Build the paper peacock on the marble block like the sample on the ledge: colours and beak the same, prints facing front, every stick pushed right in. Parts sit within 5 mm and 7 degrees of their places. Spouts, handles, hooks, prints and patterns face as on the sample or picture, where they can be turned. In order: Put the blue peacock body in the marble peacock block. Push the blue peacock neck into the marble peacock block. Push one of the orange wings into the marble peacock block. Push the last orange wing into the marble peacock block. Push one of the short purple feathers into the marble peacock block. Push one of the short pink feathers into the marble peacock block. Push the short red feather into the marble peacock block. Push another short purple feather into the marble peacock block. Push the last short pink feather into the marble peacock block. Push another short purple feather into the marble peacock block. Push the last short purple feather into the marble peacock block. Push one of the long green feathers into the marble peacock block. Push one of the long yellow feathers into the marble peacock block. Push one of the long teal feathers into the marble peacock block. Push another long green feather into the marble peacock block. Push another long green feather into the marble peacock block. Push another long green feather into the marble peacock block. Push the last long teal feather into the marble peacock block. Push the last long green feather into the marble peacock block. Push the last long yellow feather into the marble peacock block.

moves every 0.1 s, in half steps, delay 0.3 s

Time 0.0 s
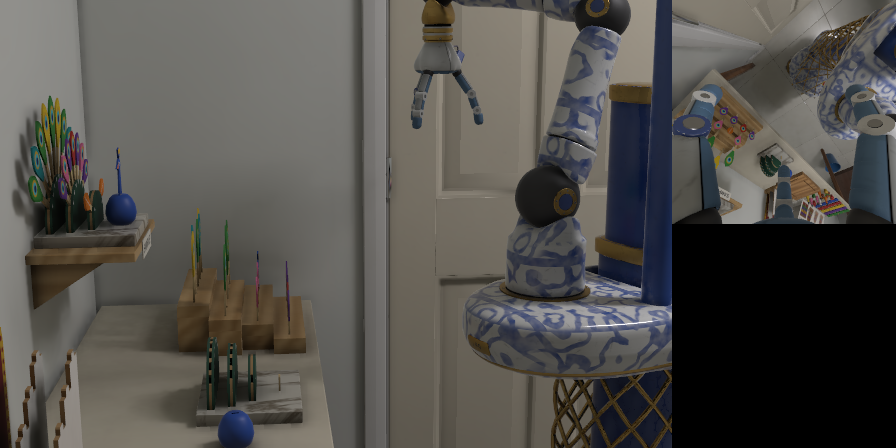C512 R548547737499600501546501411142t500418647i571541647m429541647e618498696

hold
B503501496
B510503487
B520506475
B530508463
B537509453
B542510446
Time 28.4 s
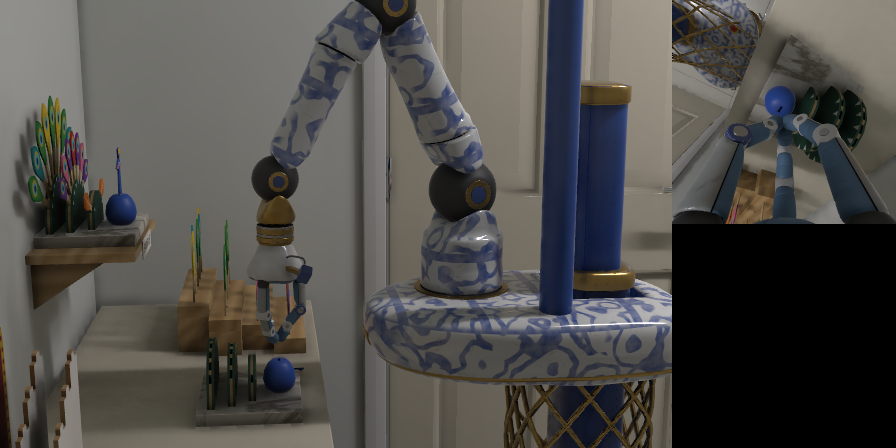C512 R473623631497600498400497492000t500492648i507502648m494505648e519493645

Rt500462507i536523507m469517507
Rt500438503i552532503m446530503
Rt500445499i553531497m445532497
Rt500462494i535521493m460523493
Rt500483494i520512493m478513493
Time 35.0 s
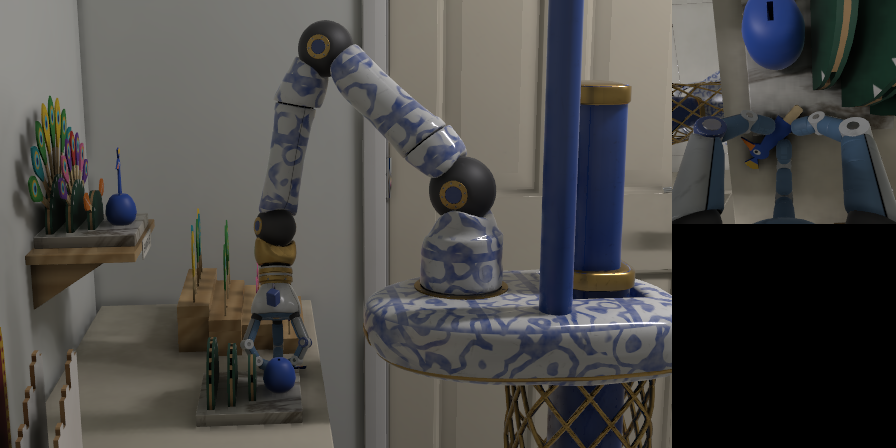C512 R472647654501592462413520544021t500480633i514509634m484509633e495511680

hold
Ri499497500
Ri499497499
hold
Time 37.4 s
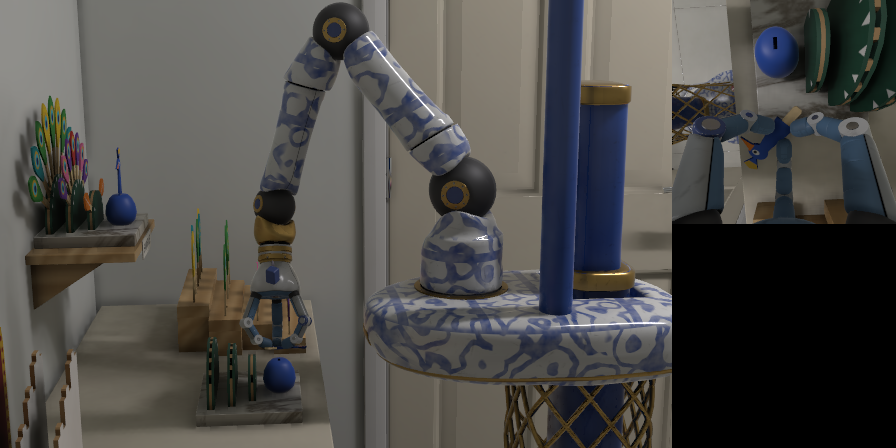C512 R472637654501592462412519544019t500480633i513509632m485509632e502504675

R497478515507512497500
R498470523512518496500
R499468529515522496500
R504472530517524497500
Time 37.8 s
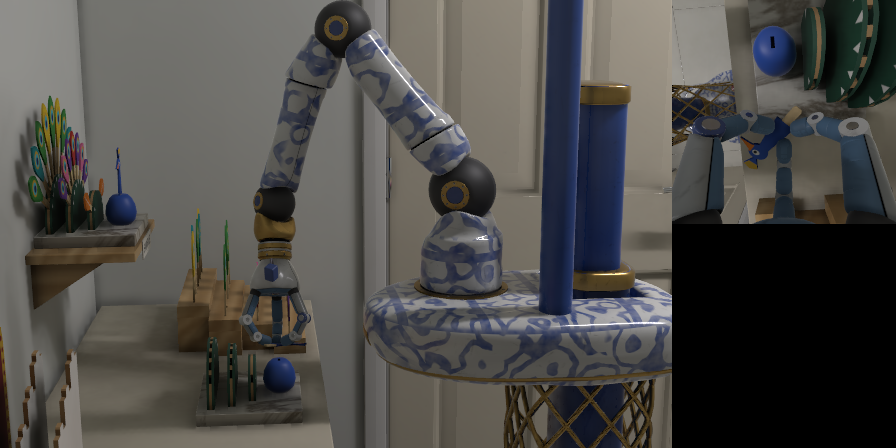C512 R472635655500593463414519547019t500480633i513509632m485509632e503503674

R510482527518524496500
R515494523518524496500t500507495i498494498m502496498
R519506518516526494500
R522518513516526494500
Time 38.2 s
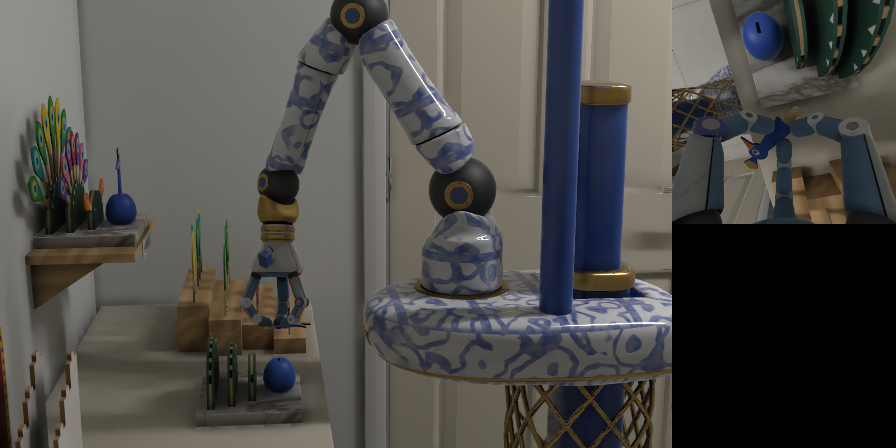C512 R472630661497596474424515563019t500480633i513509632m485509632e509497668

R523528509519524494500
R524540505519524494500
R522548501518524496500i497493497m503495497
R517552500515520496500
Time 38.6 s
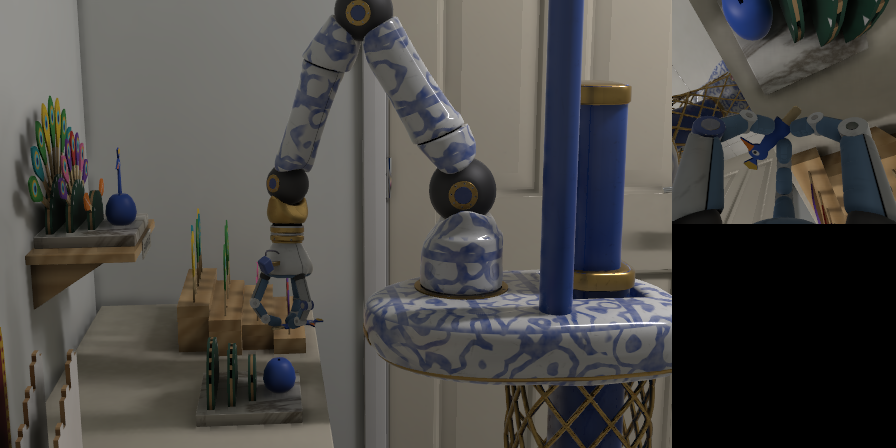C512 R477632665497599486438509578019t500480633i513508633m485508632e511496663

R514552498511516498500t500508495
R508546499
R503536500503502500500
R500520500
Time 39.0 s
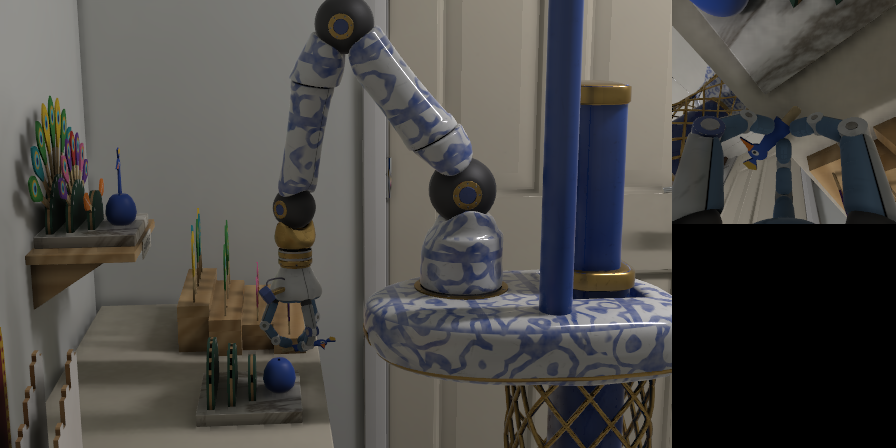C512 R481642666500600498452501587019t500480633i513508633m485508632e503501657

hold
R500500500
hold
hold
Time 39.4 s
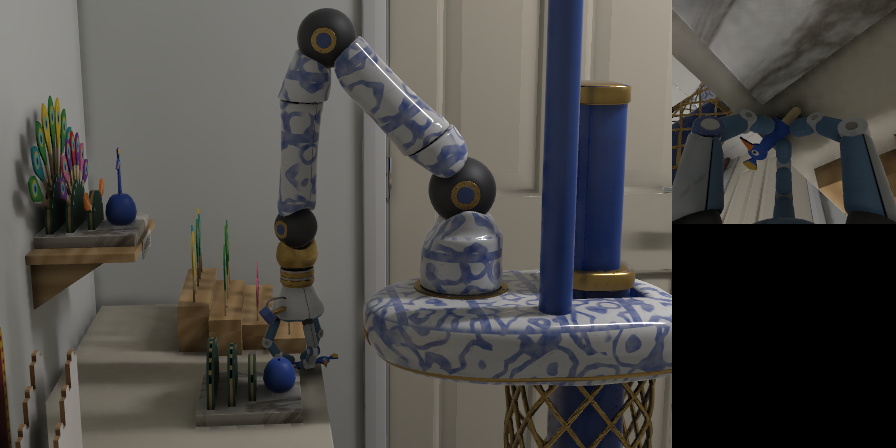C512 R482649665500600500454500589019t500480633i513508633m485508632e496506659

R500504500
R500508500
R500510500
R500508500
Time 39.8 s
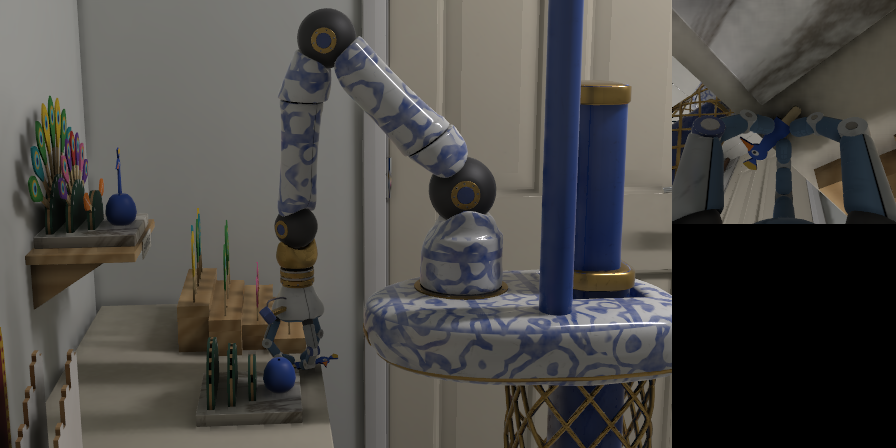C512 R481649665500600500454500589019t500480633i513508633m485508632e496506659

R500508500
R500510500
R500510500
R500498500
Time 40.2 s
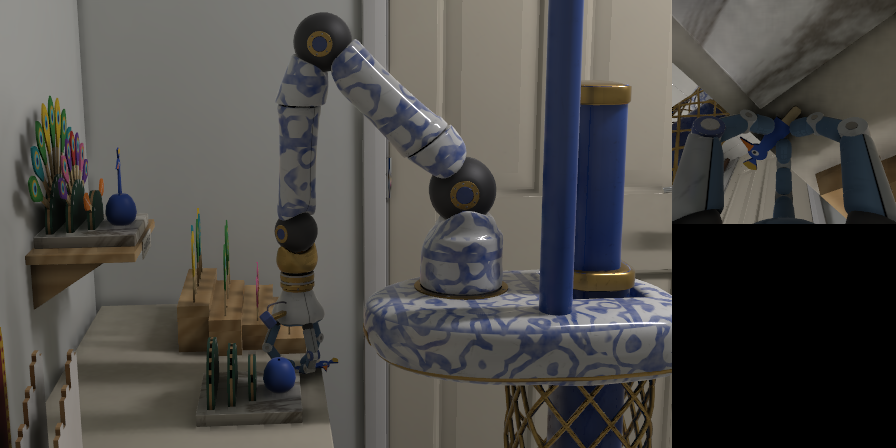C512 R481651665500600500454500589019t500480633i513508633m485508632e494508661

hold
hold
hold
hold
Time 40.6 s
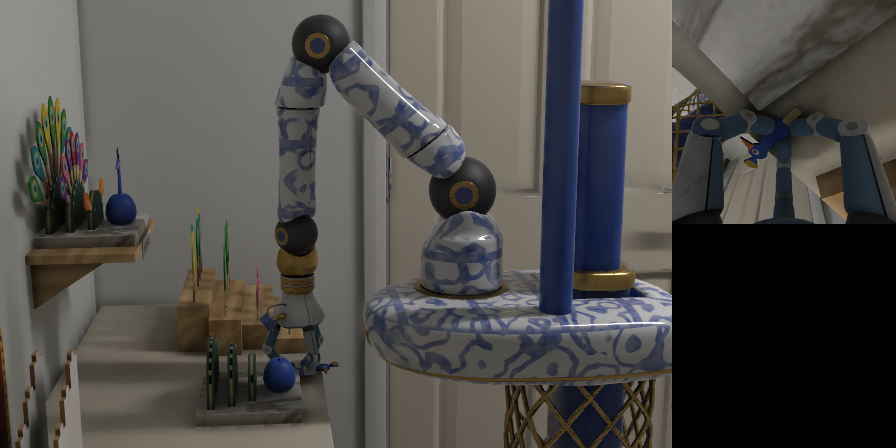C512 R481652666500600500454500589019t500480633i513508633m485508632e494509662

hold
Rt500506496i498496498m502496498
R500498500t500502498i499498499m501499499
Rt500499500i501500500m499500500
Rt500498500i501501500m499501500
Rt500498500i502501500m498501500
R500496500t500497500i503502500m497502500
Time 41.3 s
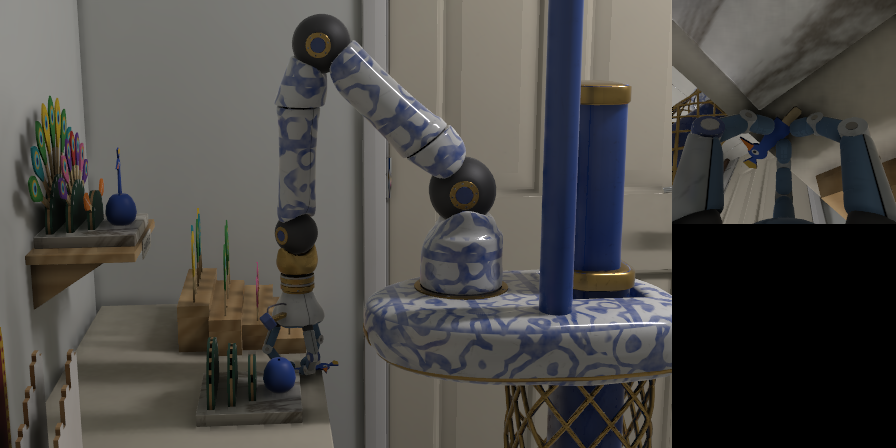C512 R481652665500600500454500589019t500479633i513508633m485508632e494508661

R500484500t500495500i508504500m493504500
R500470500t500497500
R502460501
R502456501m498501500
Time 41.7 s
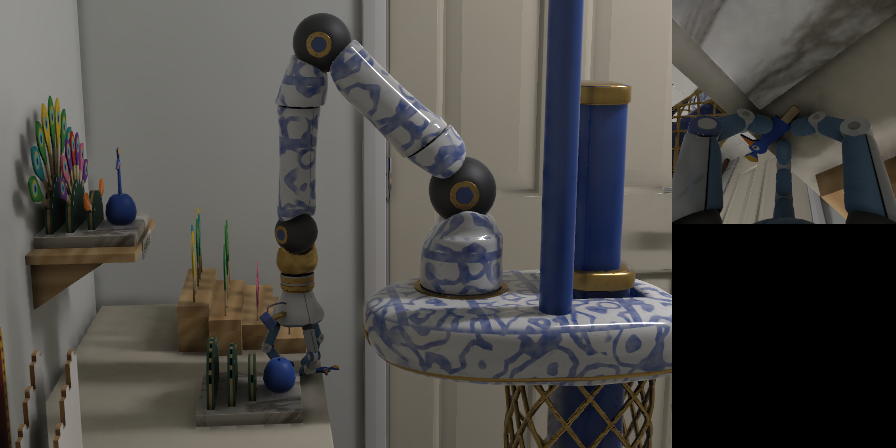C512 R481651665500600500454500589025t500477633i515510633m483510632e494508661

R500462500
R500470500
R500484500
R500494500
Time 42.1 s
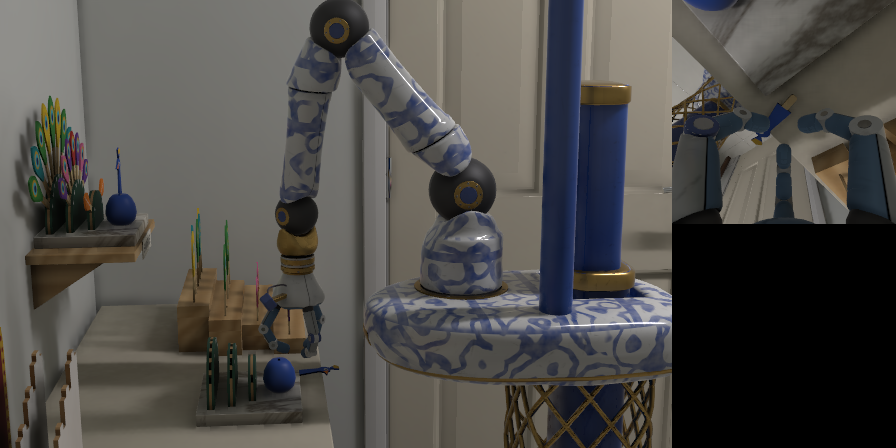C512 R482642666500600500454500589035t500474633i522513633m478513633e501502656

hold
hold
R499500502500488500500
R499500502500472500500
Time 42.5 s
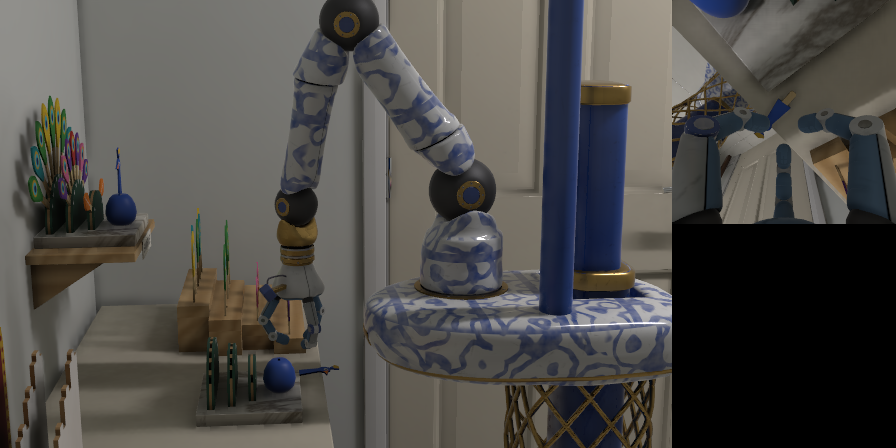C512 R482639665500600500454500589035t500474633i522513633m478513633e505499653

R500500500500450500500
R500500500500432500500
R500500500498418499500
R500500500498410499500
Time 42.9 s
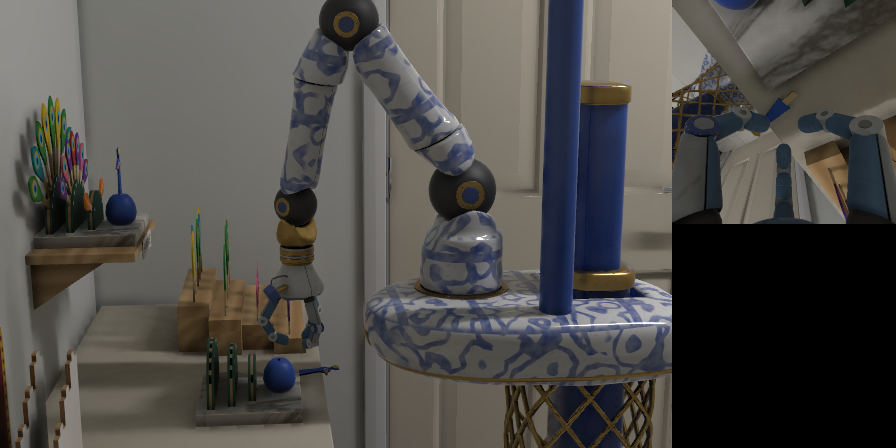C512 R481639666500600500441500581035t500474633i522513633m478513633e505499654

R502500501500412500500
R502500501500422500500
R500500500500442500500
R499498502500464500500
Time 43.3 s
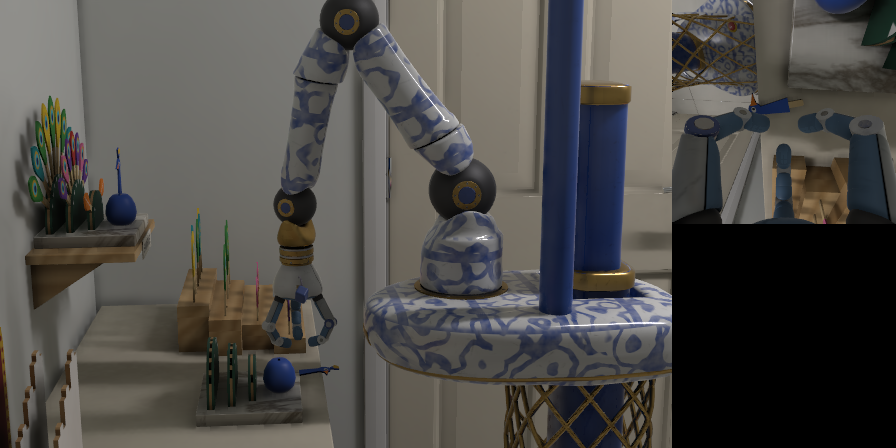C512 R481639666500600500405500531035t500474633i522513633m478513633e505499658

R500498500500484500500
R500500500500496500500
hold
hold
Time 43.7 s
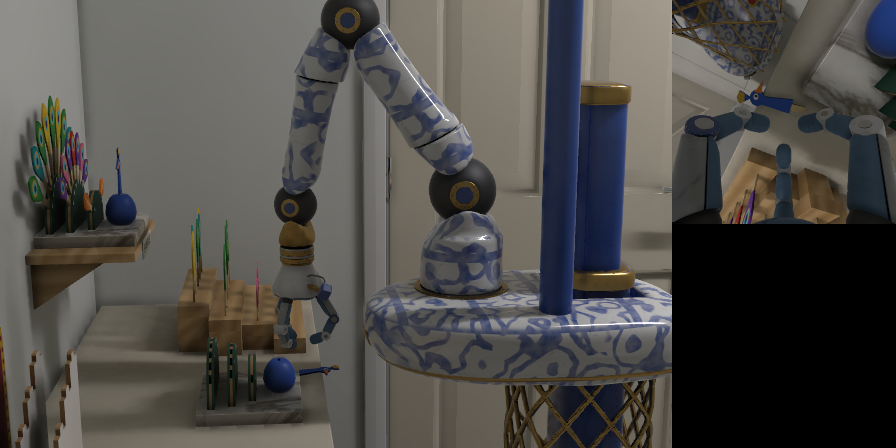C512 R482639666500600500400500493035t500474633i522513633m478513633e506499661

hold
B493500500
B482500500
B470500500
B459500500
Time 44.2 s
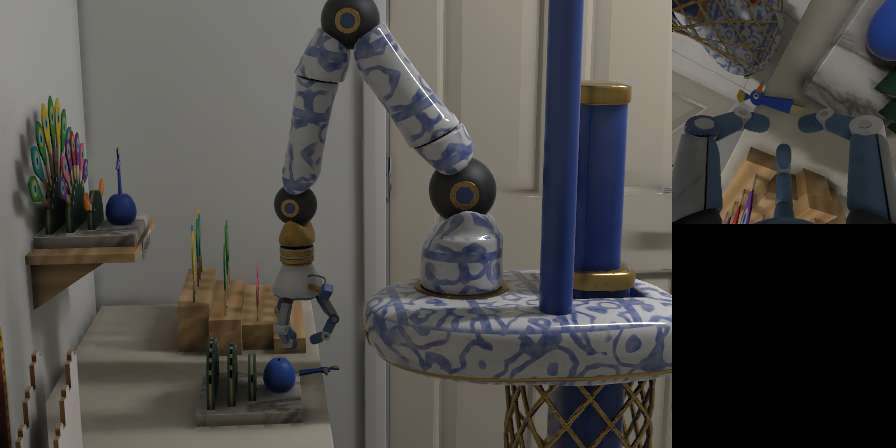C512 R482639666500600500400500492035t500474633i522513633m478513633e506499661

B449500500
B442500500
B438500500
B437500500
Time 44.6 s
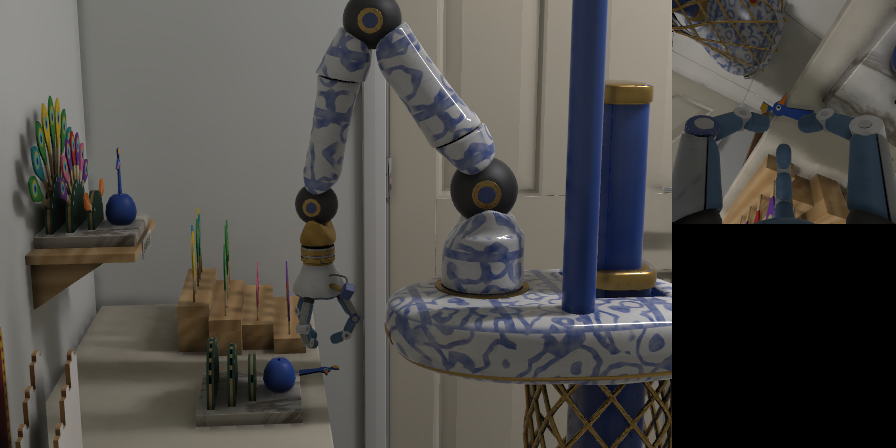C512 R493639667500600500400500492035t500474633i522513633m478513633e518499662

B438500500
B441500499
B447500499
B456500500
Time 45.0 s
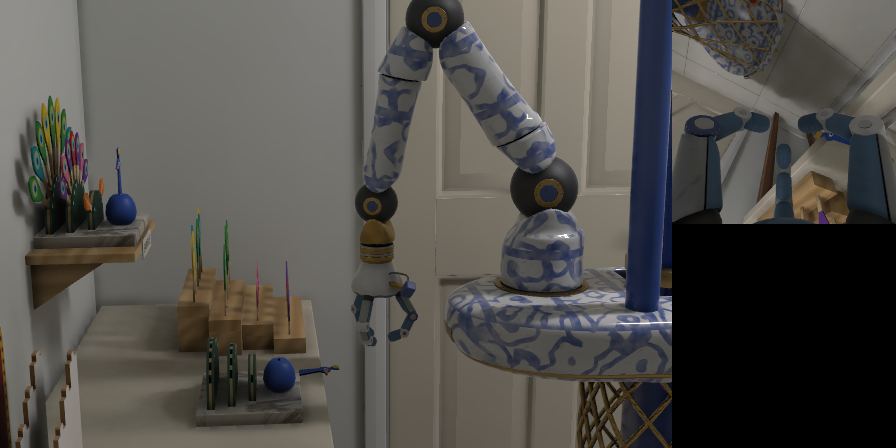C512 R520639669500600500400500492035t500474633i522513633m478513633e544499664

B466500500
B478500500
B490500500
hold
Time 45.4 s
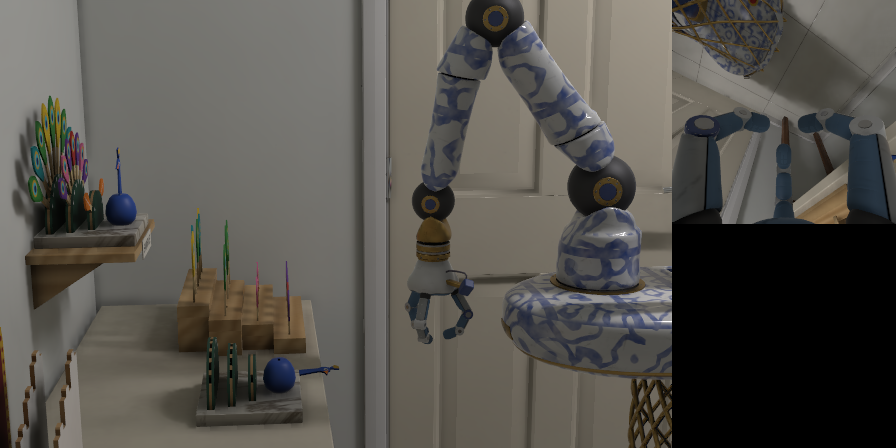C512 R543639671500600500400500492035t500474633i522513633m478513633e567499666

hold
hold
hold
Rt500499502i502501502m499501502
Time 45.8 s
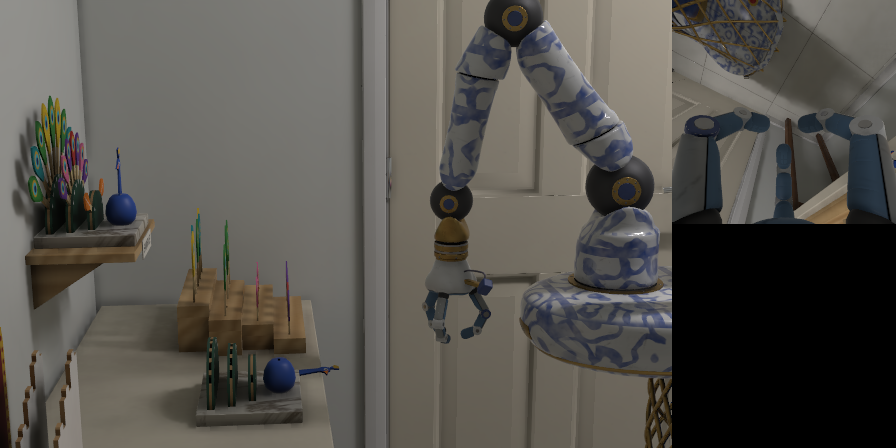C512 R549639671500600500400500492035t500474633i522513633m478513633e573499666

Rt500488509i511506509m489506509
Rt500468516i529516516m472516516
Rt500453512i538522513m462522513
Rt500457505i535520506m465521506
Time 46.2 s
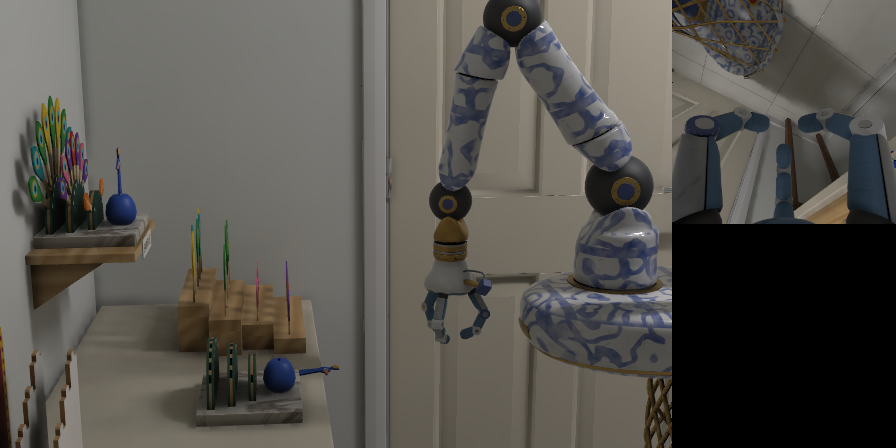C512 R549639671500600500400500492037t500474634i523513634m477513633e573499666

Rt500472499i525515499m474515499
Rt500488498
hold
Rt500499499
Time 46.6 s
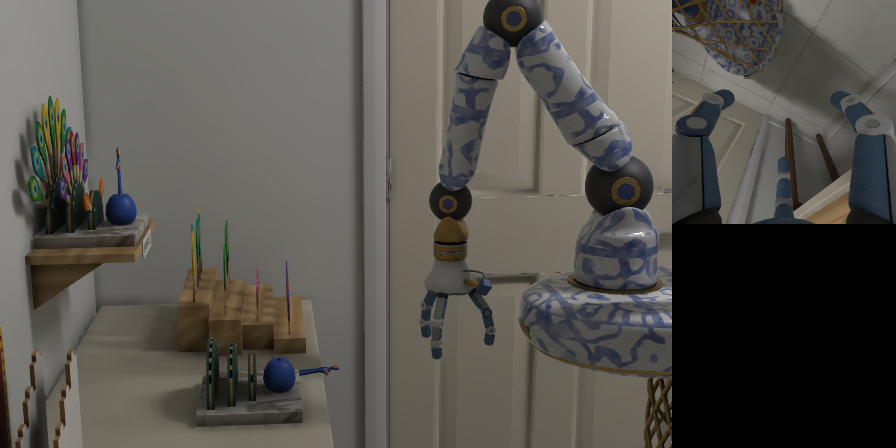C512 R549639671500600500400500492128t500426648i561535649m439535649e573499666

R496498499499500502500t500506500i496498500m504498500
R486494500497498508500t500511500i491495500m510495500
R471492499494494515500t500512500i491494500m510494500
R458490497491490523500t500510499i492495499m509495499
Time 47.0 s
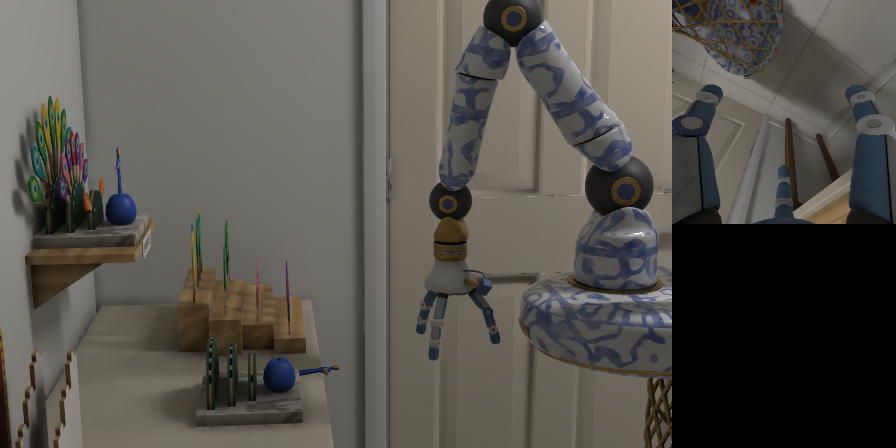C512 R549639671500600500400500492142t500419647i570541647m429541647e573499666

R448490497488488528500t500506499i492495499m509495499
R444490499487488532500t500505500i491495500m509495500
R444490499486488534500t500505500i490494500m510494500
R445492498486486534500t500506500i490494500m511494500
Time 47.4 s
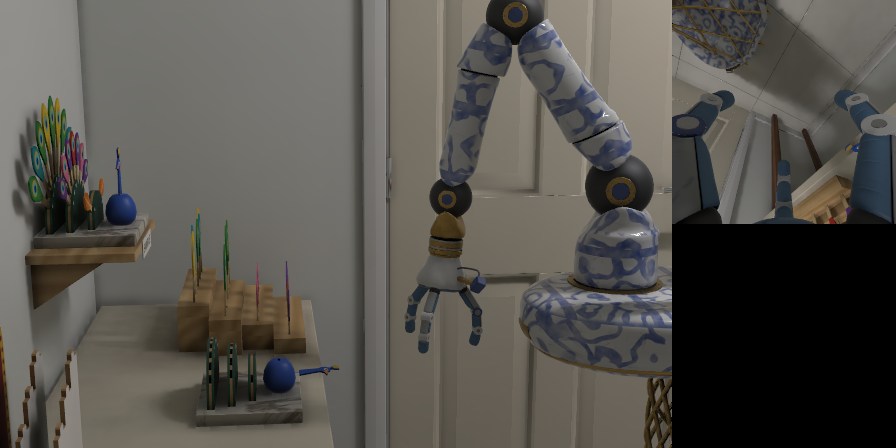C512 R541637670487599495402487487120t500433647i559534647m441534647e575498672

R447496499486488534500t500507500i490494500m510494500
R451498500485488536500t500508500i490494500m510494500
R453500501485486536500t500508500i490494500m510494500
R454502502485486536500t500508500i490494500m510494500
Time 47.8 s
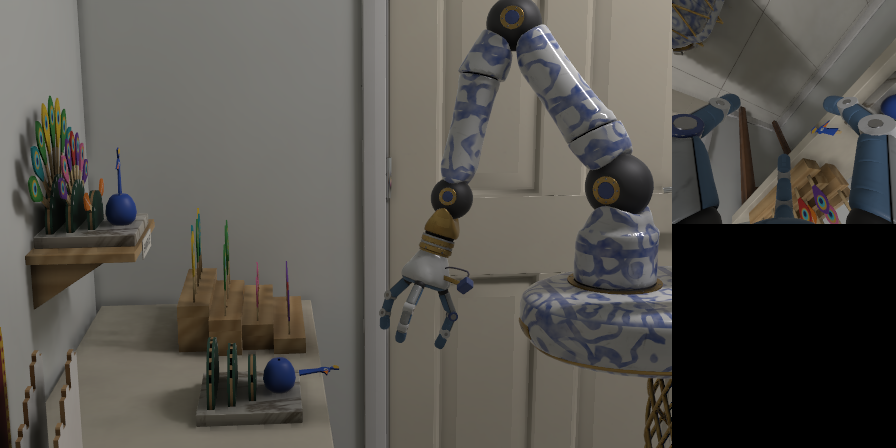C512 R528635670465592484409462481098t500439646i548528647m453528647e578501691

R459506503486488534500t500508500i490494500m510494500
R463508503486488534500t500508500i489494500m510494500
R467510506485486536500t500512500i489494500m511494500
R471514506485486536500t500512500i489494500m511494500
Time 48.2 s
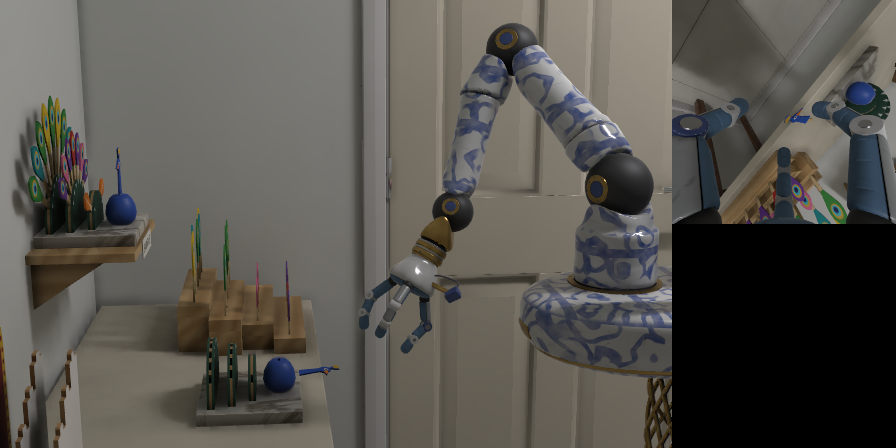C512 R518635670446579471424439478075t500449646i537521647m464521647e581513714

R475518507484488533500t500512500i495497500m505497500
R479522509484488533500t500512500i495497500m505497500
R483524510486486534500t500512500
R490524510486488530500t500502499i494497498m505497498
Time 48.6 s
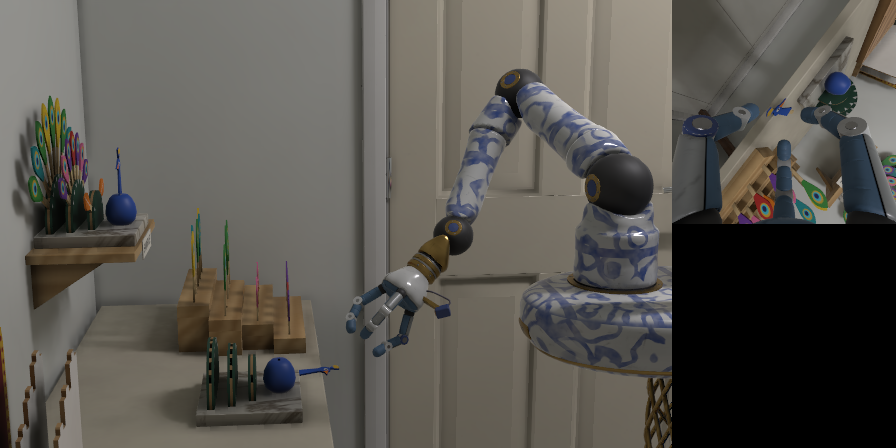C512 R510637671432560458444420479048t500462647i525514647m476514647e589535734

R493526510489490526500t500501500i499499500m501499500
R496528512490490525500t500503500i499500500e637742452
R500530514491492523500t500512497i488493495m512493495e609710423
R500524510489492522500t500521491i476486486m524487486e553620439
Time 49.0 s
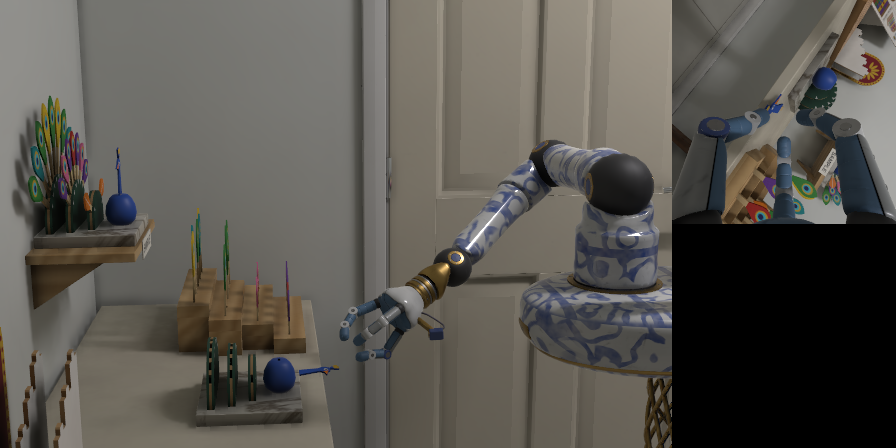C512 R507641674425538446465408483034t500472646i520512646m480512646e609572747

R499520504492492519500t500499500i501500500m500501500e509540477
R500516507494494515500t500494503i510506504m490506504e494504498
R499510504497498508500i514509507e493498503
hold
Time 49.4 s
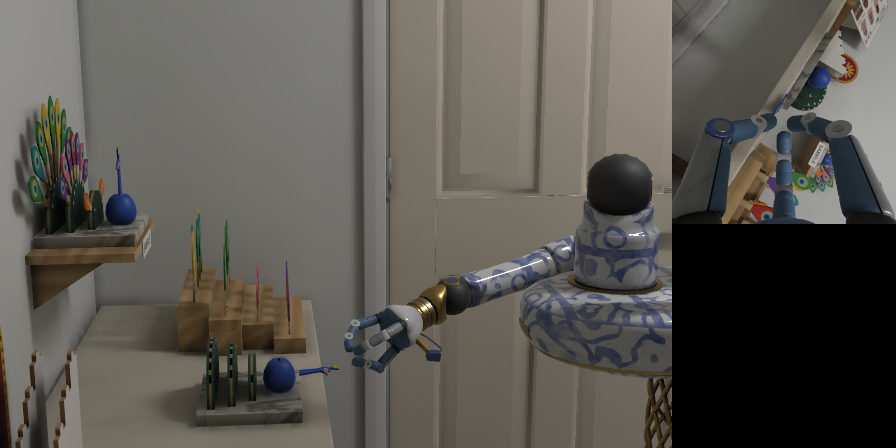C512 R506647677423522440482402488004t500486641i507504640m493504640e630612736

hold
hold
R495502494498502503500e496502499
R487504491494506508500e487506498
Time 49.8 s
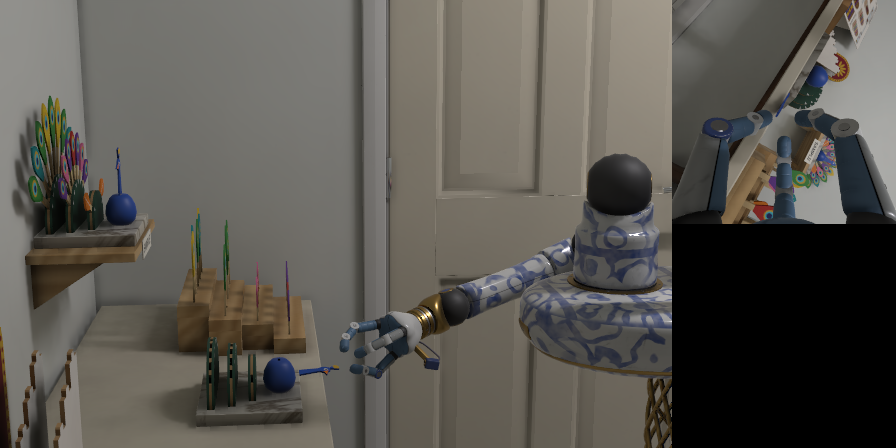C512 R506648677423517438486402489031t500476646i520512646m480512646e629613735

R480508486493510510500e478506499
R476510485494510508500e468504500
R469510481497506505500e460502501
R466506478498504503500e454500502
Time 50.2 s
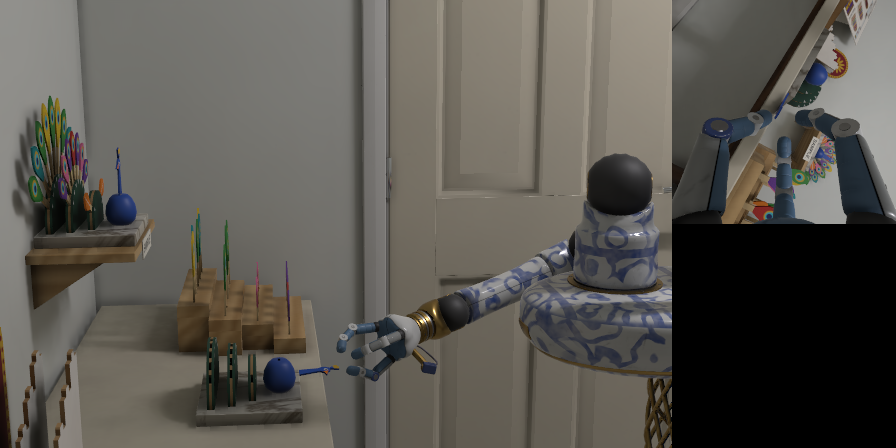C512 R504649676421513440490401492032t500476646i520512647m479512646e628613735

R468504480e458500500
R474502481e467500498
R484500488e481500499
Re496502499
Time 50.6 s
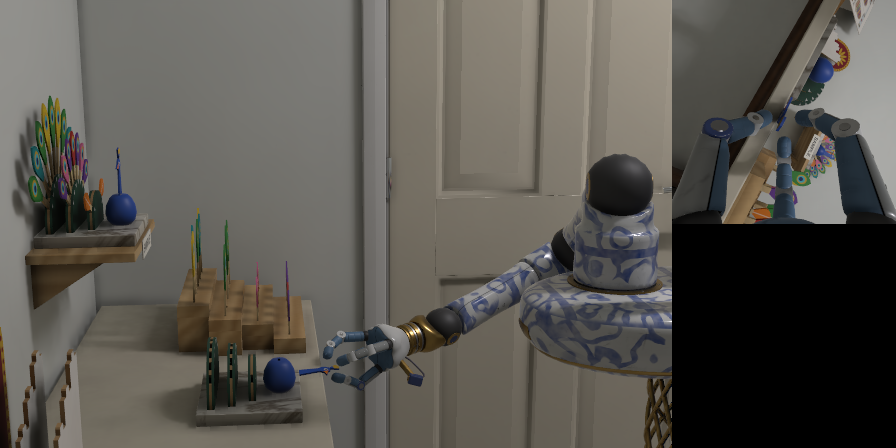C512 R498651672418509443493400495032t500476646i520512647m479512646e619614736

hold
hold
Rt500502500i498499500m501499500
Rt500505500i496498500m503498500
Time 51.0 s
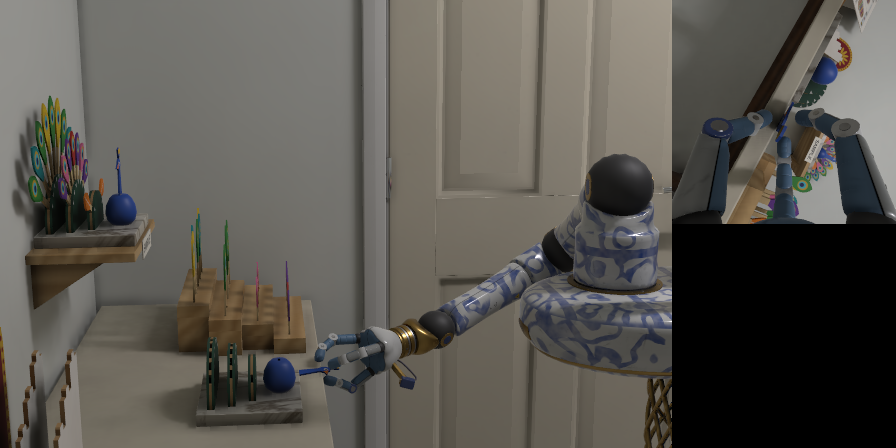C512 R495651670418509443493400495032t500476646i520512647m479512646e614614736

hold
Rt500505500i496497500m503498500
Rt500505500i496497500m503498500
Rt500505500i496497500m503498500
R500500500t500505500i495498500m503498500
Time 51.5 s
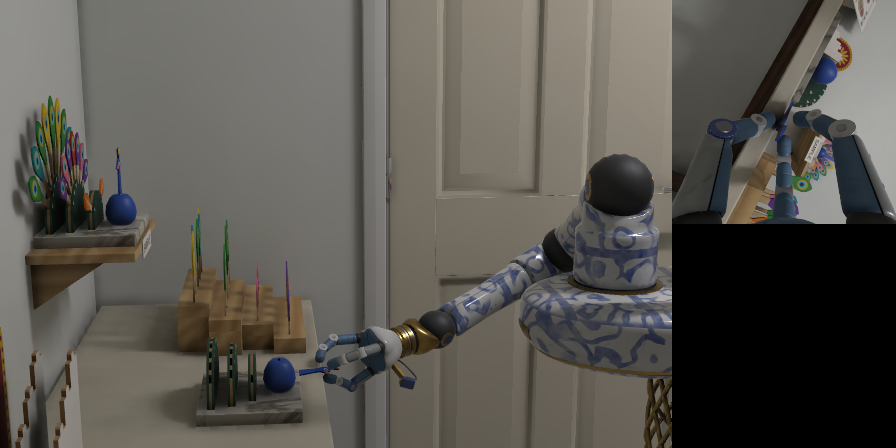C512 R495651670418509443493400495025t500480646i517510647m481511646e615614736

Rt500505500i495498500m504498500
Rt500505500i495498500
Rt500505500i495497500m504498500
Rt500505500i495497500m504498500
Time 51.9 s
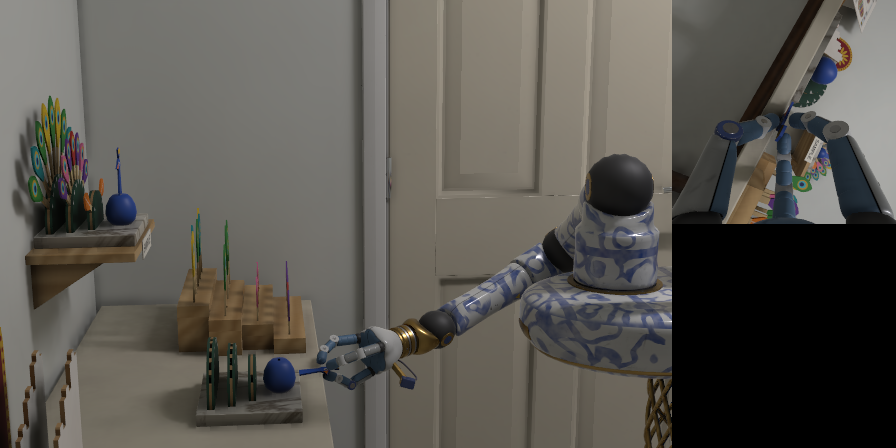C512 R495651670418509443493400495015t500486647i513507647m485509646e615614736

Rt500505500i495497500
Rt500502499i498498499m500499500
Rt500514492i484489488m515491490
Rt500525482i471482473m528483476
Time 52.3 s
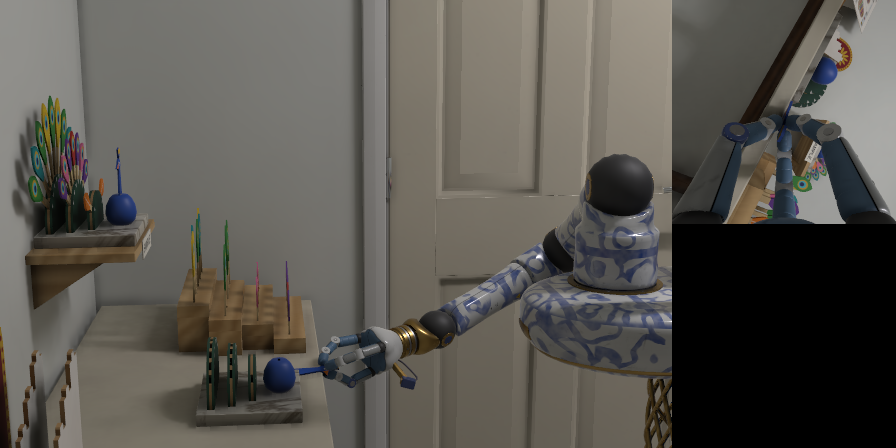C512 R495651670418509443493400495007t500490647i508505647m488507647e615614736

Rt500529479i469480469m531481472
Rt500524484i476483478m523485481
Rt500522485i475483477
hold
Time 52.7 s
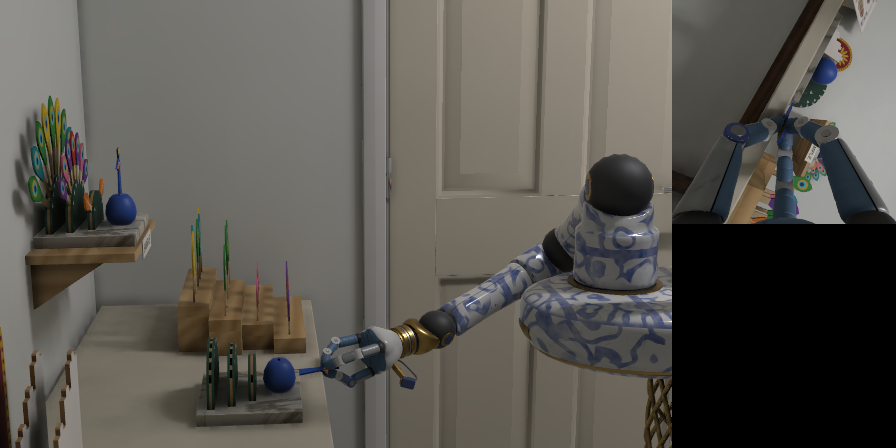C512 R495651670418509443493400495000t500492646i504505645m494505644e615614736

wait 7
R500498500
R500488500
R500478500
R500472500
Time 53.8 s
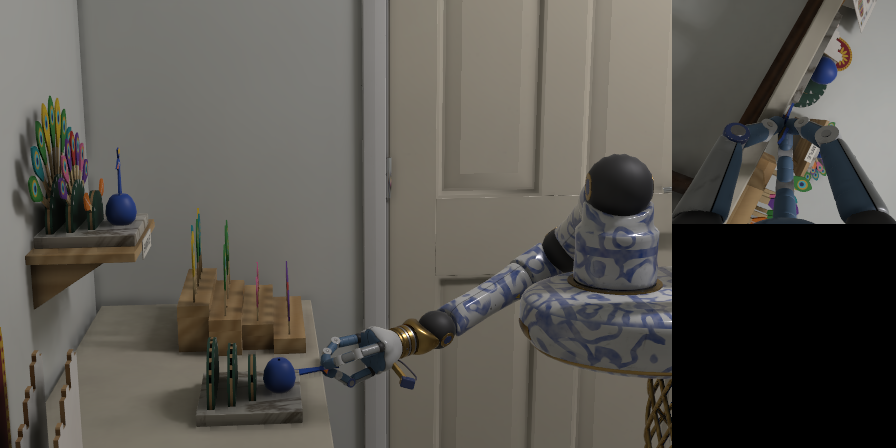C512 R495651670418509443493400495000t500492646i504505645m494506643e615614735

R500470500
R500472500
R500478500
R500486500
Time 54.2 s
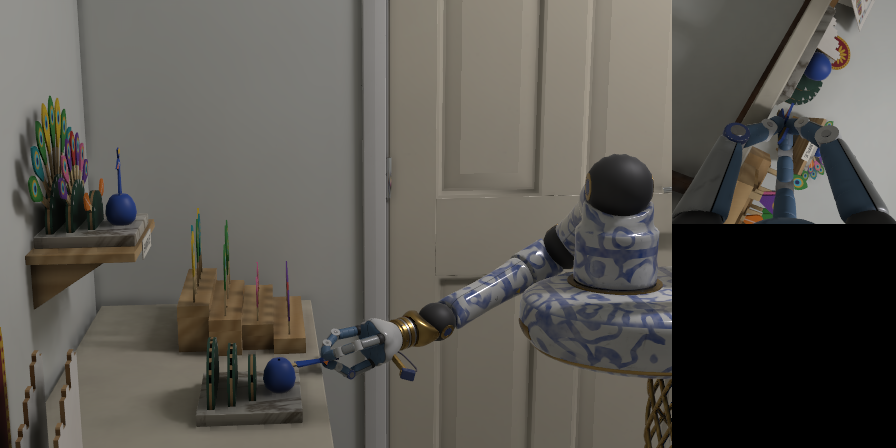C512 R495646670418509443493400495000t500492646i504505645m494505643e615612736

hold
hold
hold
R496490495502502494500
